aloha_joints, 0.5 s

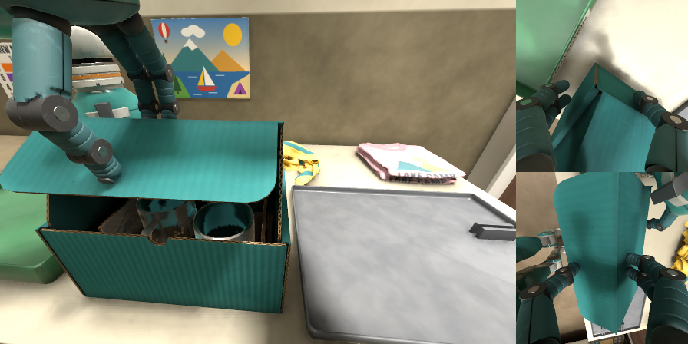R joints 109 15 -75 91 89 -88 98, 363 140 219, 15 1 -99, 99 1 15, 66, tips 0 -41 146, 12 41 146, -12 41 146. L joints 66 63 -57 102 -98 85 -6, 466 238 105, 1 -7 -100, 55 -83 7, 92, tips 0 55 146, 12 -54 147, -12 -54 147. Torso joints 478. Base. Head 6 29. Camera 198 9 279, 87 9 -48, 10 -100 0
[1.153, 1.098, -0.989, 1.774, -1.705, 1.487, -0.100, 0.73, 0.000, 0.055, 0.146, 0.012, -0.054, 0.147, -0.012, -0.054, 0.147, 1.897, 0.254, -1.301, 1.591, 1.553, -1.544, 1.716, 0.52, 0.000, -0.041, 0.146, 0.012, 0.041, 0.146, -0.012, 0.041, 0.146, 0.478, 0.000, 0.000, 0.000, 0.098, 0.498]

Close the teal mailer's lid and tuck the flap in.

[1.142, 1.103, -0.996, 1.805, -1.728, 1.475, -0.085, 0.73, 0.000, 0.055, 0.146, 0.012, -0.054, 0.147, -0.012, -0.054, 0.147, 1.930, 0.248, -1.407, 1.701, 1.362, -1.489, 1.862, 0.34, 0.000, -0.033, 0.145, 0.012, 0.033, 0.146, -0.012, 0.033, 0.146, 0.478, 0.000, 0.000, 0.000, 0.097, 0.497]
